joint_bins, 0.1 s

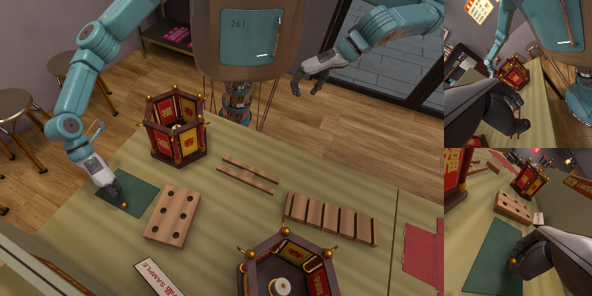R joints 46 51 -43 54 96 -52 -59, 541 -442 826, 1 0 -100, 79 61 1, 12, tips 15 31 125, 24 58 126, 7 58 126. L joints 81 59 -75 125 102 -63 -30, 360 141 1033, 0 0 -100, 2 100 0, 30, tips 15 -25 125, 24 -69 125, 7 -69 125. Torso joints 342. Base. Camera 907 -156 1500, -60 6 -80, 7 100 3

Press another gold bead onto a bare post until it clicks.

128 128 128 128 128 128 128 0 129 131 127 127 127 127 127 127 127 128 128 128 128 128 128 128 80 128 128 128 128 128 128 128 128 128 128 128 128 128
